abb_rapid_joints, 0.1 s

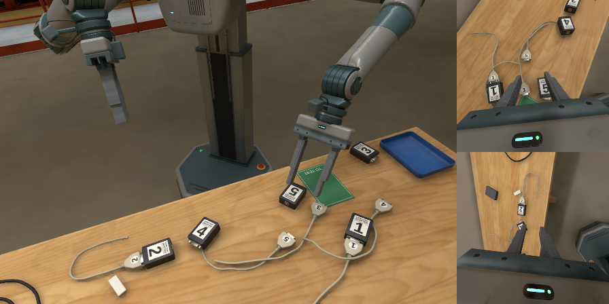R joints 76 0 -61 84 -120 96 120, 674 150 285, 28 28 -92, -68 -61 -40, 36. L joints 29 88 -52 109 -110 36 16, 550 555 94, 53 -11 -84, -21 -98 -1, 62. Torso joints 756. Camera 1059 636 645, -66 -37 -65, -43 90 -7
T_ROB_R: MoveAbsJ [76.4,0.5,-61.1,84.1,-120.5,95.7,120.4], vmax, fine, tool0;
T_ROB_R: g_MoveTo 36.0;
T_ROB_L: MoveAbsJ [28.7,87.8,-52.4,108.5,-109.9,35.9,15.7], vmax, fine, tool0;
T_ROB_L: g_MoveTo 62.0;
Set_torso [755.7];

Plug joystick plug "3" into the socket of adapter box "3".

T_ROB_R: MoveAbsJ [76.4,0.5,-61.1,84.0,-120.5,95.7,120.4], vmax, fine, tool0;
T_ROB_L: MoveAbsJ [23.8,93.1,-56.7,108.2,-112.7,24.9,21.9], vmax, fine, tool0;
